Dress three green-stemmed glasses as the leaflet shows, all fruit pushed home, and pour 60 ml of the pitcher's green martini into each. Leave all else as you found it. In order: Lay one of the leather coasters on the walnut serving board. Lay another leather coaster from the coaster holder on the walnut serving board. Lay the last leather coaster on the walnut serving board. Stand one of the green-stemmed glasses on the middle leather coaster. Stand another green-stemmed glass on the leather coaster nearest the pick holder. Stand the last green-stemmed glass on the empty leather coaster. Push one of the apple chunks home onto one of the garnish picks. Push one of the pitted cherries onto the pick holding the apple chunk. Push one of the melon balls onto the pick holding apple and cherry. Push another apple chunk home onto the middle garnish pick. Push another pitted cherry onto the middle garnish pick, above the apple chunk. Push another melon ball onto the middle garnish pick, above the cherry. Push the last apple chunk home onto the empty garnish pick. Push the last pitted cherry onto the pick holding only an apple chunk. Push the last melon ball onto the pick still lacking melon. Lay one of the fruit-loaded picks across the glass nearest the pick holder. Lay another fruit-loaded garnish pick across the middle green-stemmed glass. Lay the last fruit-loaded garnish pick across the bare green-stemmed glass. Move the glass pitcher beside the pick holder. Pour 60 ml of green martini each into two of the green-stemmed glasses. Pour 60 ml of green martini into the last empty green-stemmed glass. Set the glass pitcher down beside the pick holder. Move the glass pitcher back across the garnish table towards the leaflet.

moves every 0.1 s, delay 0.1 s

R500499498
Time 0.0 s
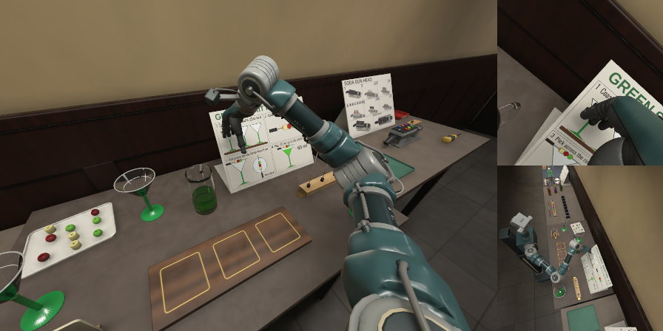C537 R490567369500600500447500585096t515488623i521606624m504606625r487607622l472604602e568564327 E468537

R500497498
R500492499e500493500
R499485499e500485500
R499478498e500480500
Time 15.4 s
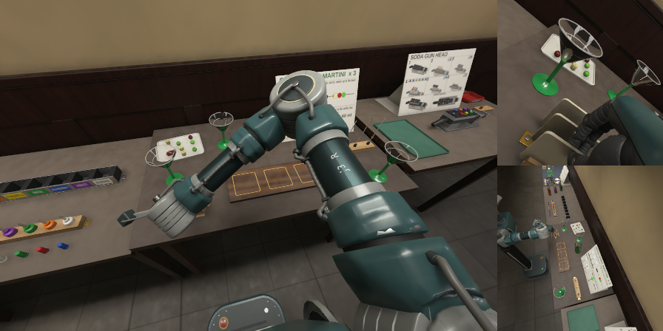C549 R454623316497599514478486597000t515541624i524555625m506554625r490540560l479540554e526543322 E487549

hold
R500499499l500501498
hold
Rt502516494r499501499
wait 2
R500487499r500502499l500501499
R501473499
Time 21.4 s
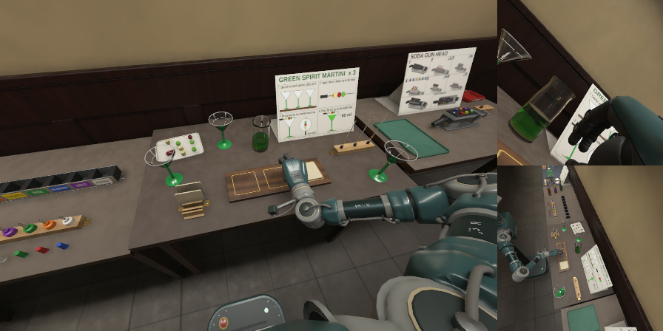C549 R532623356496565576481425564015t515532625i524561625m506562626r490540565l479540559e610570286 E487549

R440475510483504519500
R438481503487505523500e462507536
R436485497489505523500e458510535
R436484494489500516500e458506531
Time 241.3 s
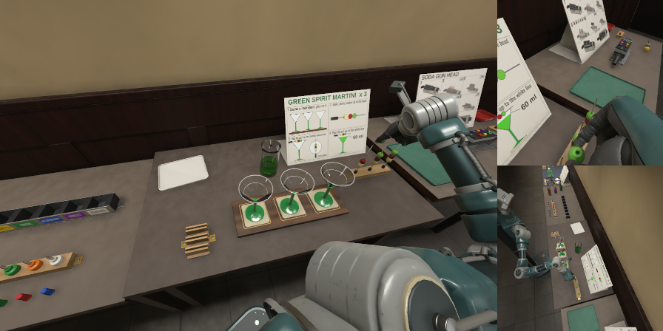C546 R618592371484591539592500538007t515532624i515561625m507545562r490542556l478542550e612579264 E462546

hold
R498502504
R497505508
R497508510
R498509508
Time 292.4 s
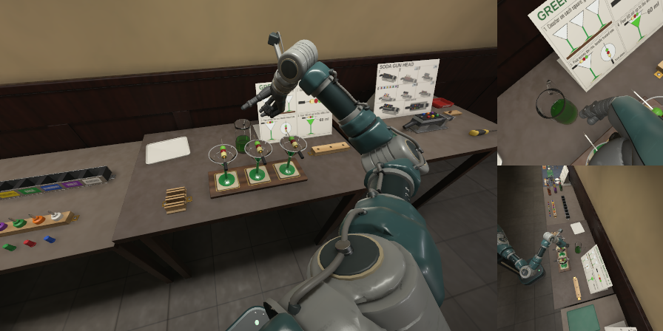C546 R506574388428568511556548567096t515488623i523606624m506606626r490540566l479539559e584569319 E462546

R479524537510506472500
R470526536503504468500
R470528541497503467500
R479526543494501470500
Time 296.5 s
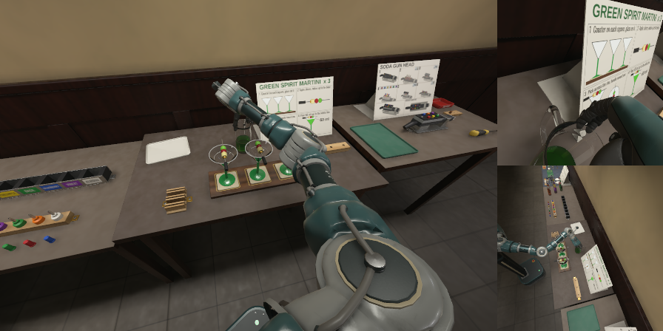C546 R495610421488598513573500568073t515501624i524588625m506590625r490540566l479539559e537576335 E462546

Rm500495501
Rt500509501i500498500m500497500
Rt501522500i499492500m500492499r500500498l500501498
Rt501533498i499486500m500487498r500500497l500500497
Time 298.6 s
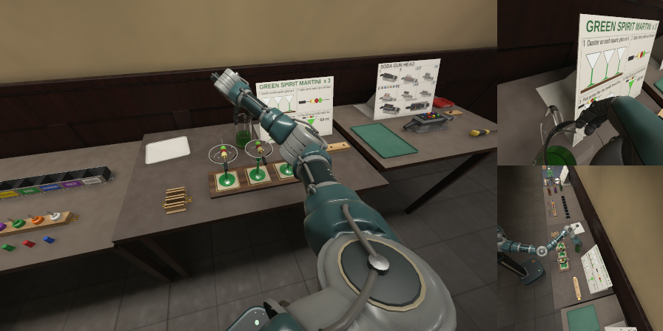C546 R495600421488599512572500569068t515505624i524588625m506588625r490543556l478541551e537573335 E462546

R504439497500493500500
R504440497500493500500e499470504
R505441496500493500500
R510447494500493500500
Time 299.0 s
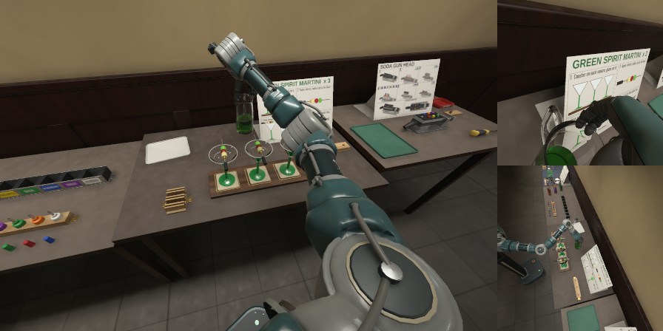C546 R497577420487598511565500576068t515505624i524588625m506588625r490543556l478541551e538563337 E462546

R516453492500493500500
R523461490501493500500
R528466488501493500500
R534474485500493500500
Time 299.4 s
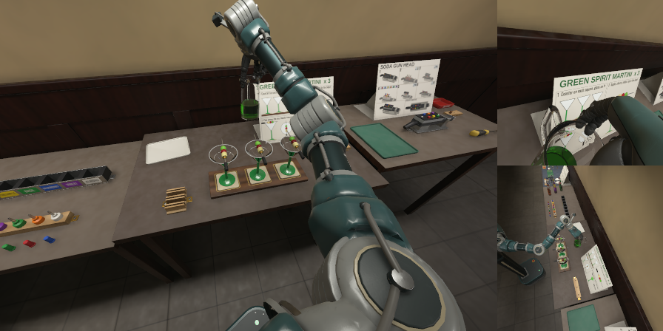C546 R504560418486598510558500582068t515505624i524588625m506588625r490543556l478541551e542555337 E462546

R539479484500493500500
R545485482500493500500
R549490481500493500500e546501486
R552494479500493500500
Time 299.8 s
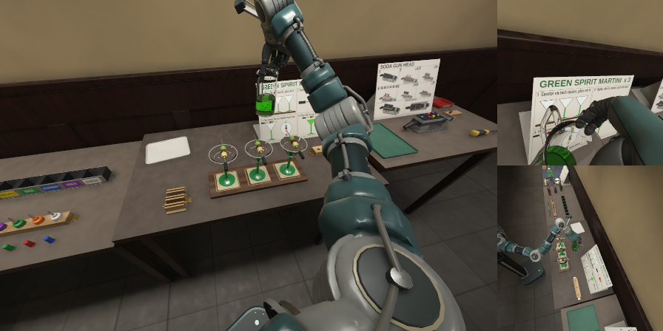C546 R521553412485599508549500587068t515505624i524588625m506588625r490543556l478541551e556555335 E462546

R554496478500493500500
R554497478500493500500
R554497479500493500500
R554497479500493500500
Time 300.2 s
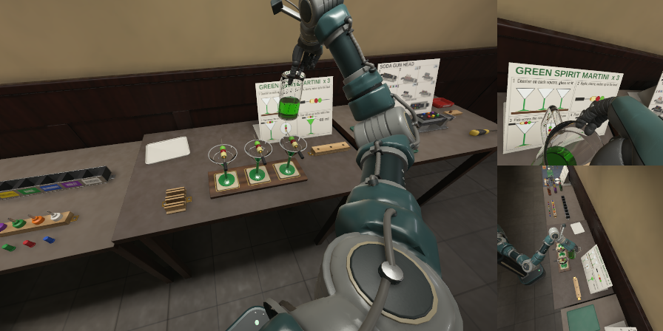C546 R542552404485599507540500592068t515505624i524588625m506588625r490543556l478541551e576556326 E462546

R553498479500493500500
R550502479501493500500
R547506481501494501500
R541512483500494501500
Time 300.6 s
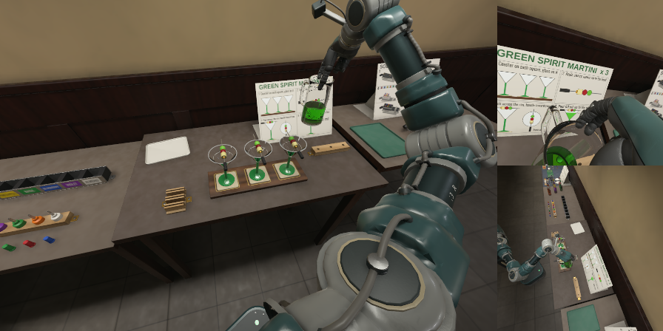C546 R563554397484599505530500595068t515505624i524588625m506588625r490543556l478541551e595552310 E462546

R536517485500493500500e525483460
R530525488500493500500e519488465
R525531490501493500500e515492470
R519538492500493500500
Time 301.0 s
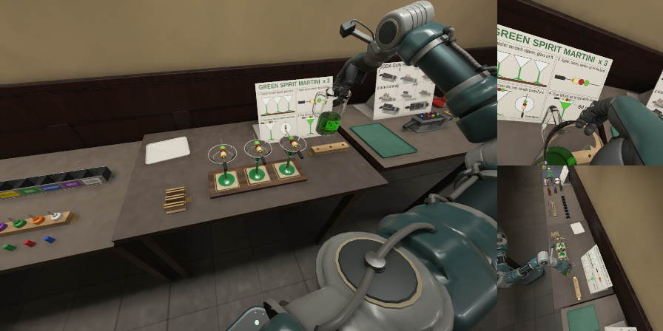C546 R578563392483599503521500598068t515505624i524588625m506588625r490543556l478541551e606544293 E462546

R513543494500493500500
R508550496500494500500
R504554497501494500500
R502555497501493500500
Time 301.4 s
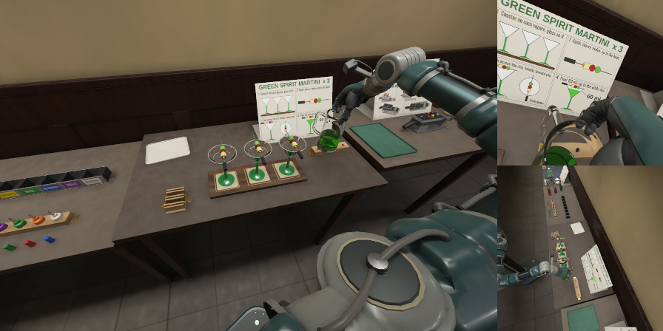C546 R583583390483599501512501599068t515505624i524588625m506588625r490543556l478541551e610542285 E462546

R502552498501493500500
R502541498
R500528499500498500500
R499513498
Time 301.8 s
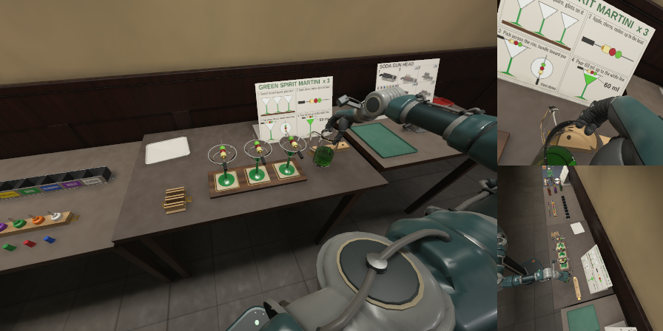C546 R584604390483598501504500600068t515505624i524588625m506588625r490543556l478541551e610543284 E462546

hold
hold
hold
hold
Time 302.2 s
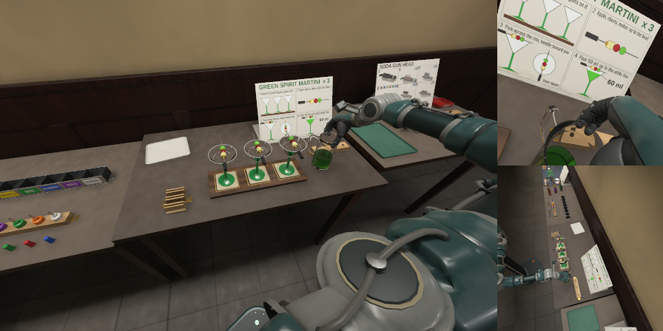C546 R584607390483599500503500600068t515505624i524588625m506588625r490543556l478541551e610543285 E462546

hold
R499497499
R498497499
hold
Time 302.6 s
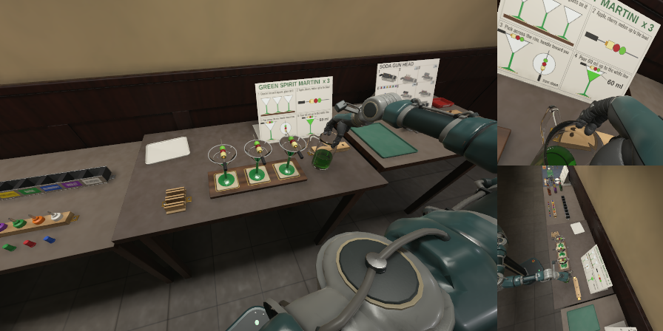C546 R584607390483599500503500600068t515505624i524588625m506588625r490543556l478541551e610543285 E462546

hold
hold
hold
R500499498
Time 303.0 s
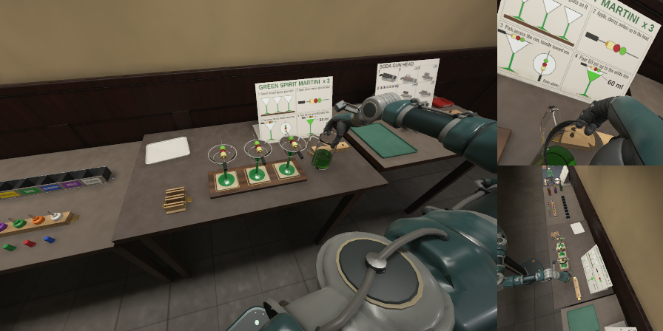C546 R583607390483599500503500600068t515505624i524588625m506588625r490543556l478541551e610543285 E462546

R500501498
R500503498
R499503499
R499503499
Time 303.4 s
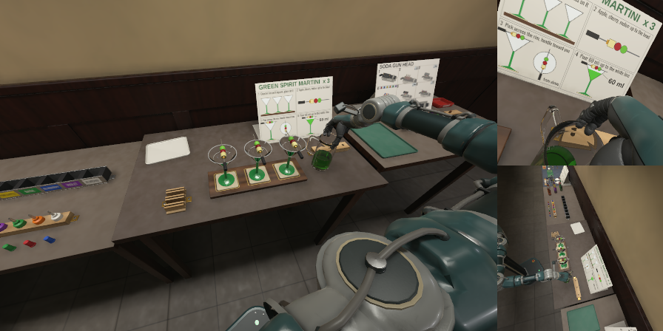C546 R583608390483599500503500600068t515505624i524588625m506588625r490543556l478541551e610544285 E462546

R499503499
R500503498
R500503498
R499503498
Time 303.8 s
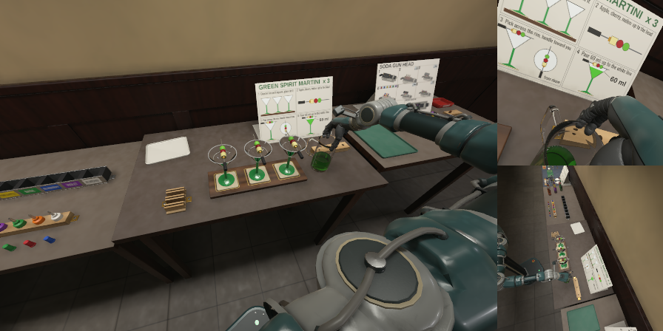C546 R584610390483599500503500600068t515505624i524588625m506588625r490543556l478541551e610544286 E462546

R499497499
hold
hold
hold
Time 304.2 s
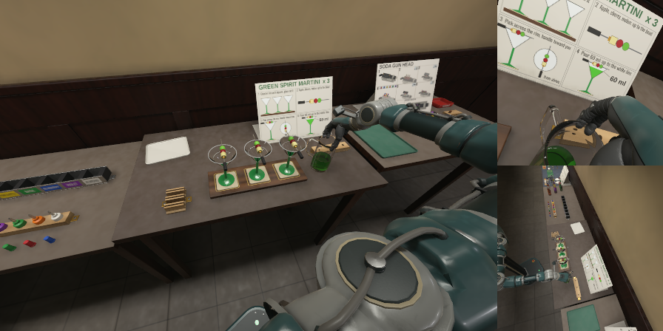C546 R584610390483599500503501600068t515505624i524588625m506588625r490543556l478541551e610544286 E462546

R499497498
hold
R499499498t502525498i499487500m500487498
Rt501509500i500496500m500495500
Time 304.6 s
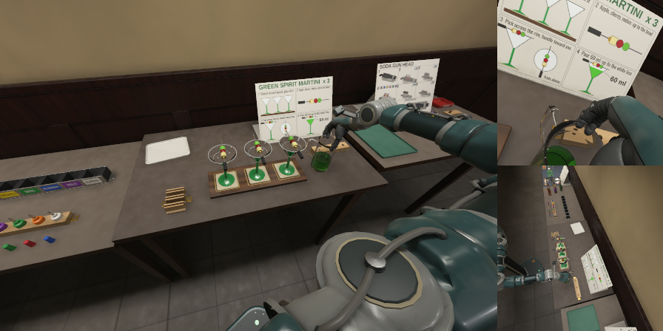C546 R584610390483599500503501600068t515505624i524588625m506588625r490543556l478541551e610544286 E462546

Rt500499500i500501500m500501500
Rt500499500i500501500m500501500
Rt500499500i500502500m500502500
Rt500499500i500502500m500502500
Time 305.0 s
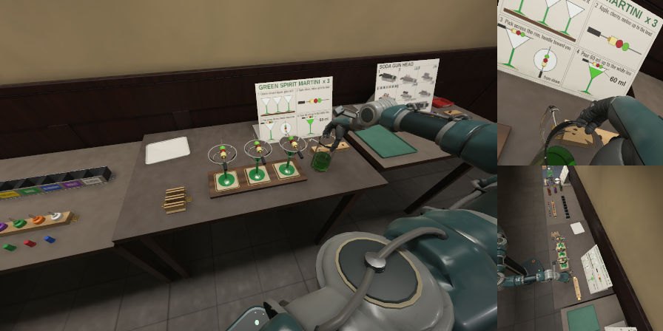C546 R584610390483598500503500600073t515502624i524590625m506590625r490543556l478541551e610544286 E462546

Rt501495500i500506500m500506500r500499501l500499501
Rt501489500i500510500m500511500r500497503l501498503
Rt501486499i500510500m500514500r500498506l501498505
hold
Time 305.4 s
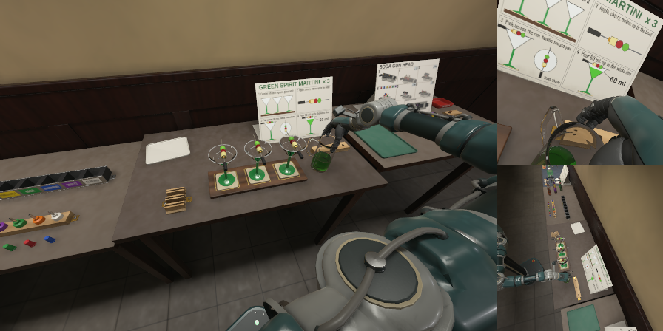C546 R584610390483598500503500600091t515493624i524599625m506599626r490540558l478540553e610544286 E462546

Rt500497499i500505499r500500503
R499499499r500500502l500500502
Rr500500502
Rr500500502l500500502
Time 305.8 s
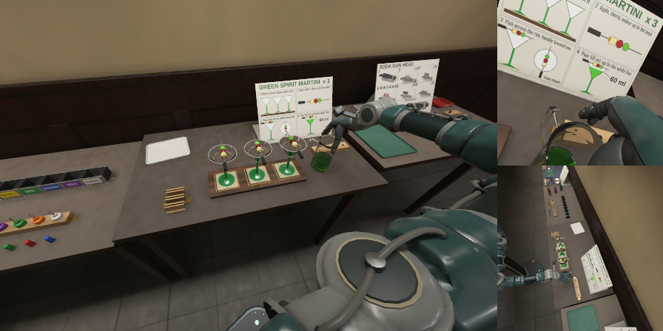C546 R584610390483598500503500600096t515488623i524605625m506606625r490540563l479539557e610544286 E462546

Rr500500502
Rr500500502l500500502
hold
Rr500500501
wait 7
Re498496503
hold
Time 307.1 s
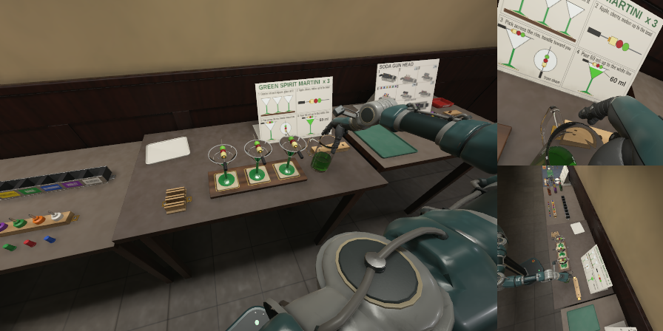C546 R584610390483598500503500600096t515488623i524605625m506606625r490540566l478539559e610544286 E462546

Re497491504
R500491499
R503479499
R505468498501501501500
